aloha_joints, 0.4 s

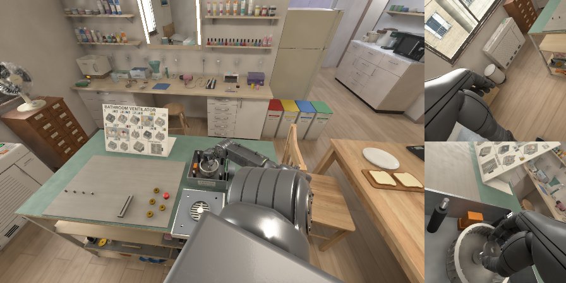R joints -24 45 23 87 49 -44 2, 367 -566 94, 0 0 -100, 94 -34 0, 21, tips 13 23 104, 20 56 105, 5 57 105, -9 36 47, -18 35 43. L joints -57 73 75 129 79 -75 23, 383 415 421, 0 0 -100, -100 0 0, 81, tips 13 10 103, 18 -89 104, 3 -90 105, -11 -90 102, -24 -88 86. Torso joints 880. Base. Head -62 42. Camera 90 -74 757, 34 -66 -67, -89 -46 0
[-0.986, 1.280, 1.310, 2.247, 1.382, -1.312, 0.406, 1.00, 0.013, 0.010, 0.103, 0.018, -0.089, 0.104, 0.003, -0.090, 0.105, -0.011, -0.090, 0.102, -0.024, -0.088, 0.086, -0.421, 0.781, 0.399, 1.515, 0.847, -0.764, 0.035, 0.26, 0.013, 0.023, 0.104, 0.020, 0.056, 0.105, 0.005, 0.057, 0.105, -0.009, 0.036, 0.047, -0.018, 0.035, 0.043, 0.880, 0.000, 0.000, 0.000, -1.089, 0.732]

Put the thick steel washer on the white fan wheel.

[-0.986, 1.280, 1.310, 2.247, 1.382, -1.312, 0.406, 1.00, 0.013, 0.010, 0.103, 0.018, -0.089, 0.104, 0.003, -0.090, 0.105, -0.011, -0.090, 0.102, -0.024, -0.088, 0.086, -0.393, 0.764, 0.364, 1.466, 0.843, -0.725, 0.010, 0.08, 0.013, 0.042, 0.097, 0.019, 0.048, 0.103, 0.005, 0.048, 0.102, -0.008, 0.036, 0.047, -0.018, 0.034, 0.044, 0.880, 0.000, 0.000, 0.000, -1.087, 0.732]
